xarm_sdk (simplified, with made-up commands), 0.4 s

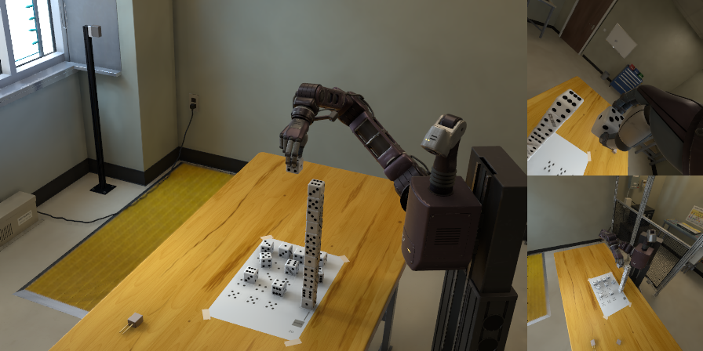R 442 -67 445, 13 25 -96, 44 85 28, 34, tips 13 15 104, 20 61 105, 6 61 105, -9 35 47, -18 35 43. Base. Camera 661 1537 1261, -7 -88 -47, -100 7 2
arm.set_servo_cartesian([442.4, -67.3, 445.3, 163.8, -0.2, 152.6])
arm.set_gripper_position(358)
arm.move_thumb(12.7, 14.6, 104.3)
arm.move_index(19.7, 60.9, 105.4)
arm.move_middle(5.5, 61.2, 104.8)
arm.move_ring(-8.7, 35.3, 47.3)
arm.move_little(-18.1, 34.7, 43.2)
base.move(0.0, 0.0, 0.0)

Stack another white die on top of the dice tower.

arm.set_servo_cartesian([390.8, -16.5, 452.2, 164.0, 0.1, 153.0])
arm.set_gripper_position(201)
arm.move_thumb(13.5, 30.0, 100.8)
arm.move_index(18.8, 52.8, 103.2)
arm.move_middle(5.3, 53.9, 102.9)
arm.move_ring(-8.9, 35.5, 47.0)
arm.move_little(-17.6, 33.9, 43.8)
